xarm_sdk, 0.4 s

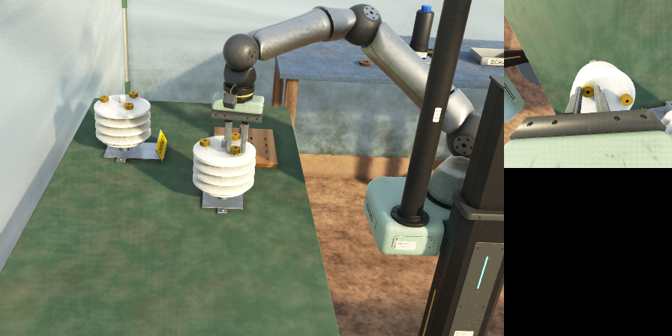R -1 566 168, 0 0 -100, 15 99 0, 22. Base. Camera -1235 608 774, 88 -6 -47, -3 -100 6
arm.set_servo_cartesian([-0.6, 565.7, 168.4, -180.0, 0.0, 171.6])
arm.set_gripper_position(172)
base.move(0.0, 0.0, 0.0)

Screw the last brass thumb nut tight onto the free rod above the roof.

arm.set_servo_cartesian([0.2, 565.2, 168.3, -180.0, 0.0, 118.9])
arm.set_gripper_position(3)
base.move(-0.1, 0.0, 0.0)
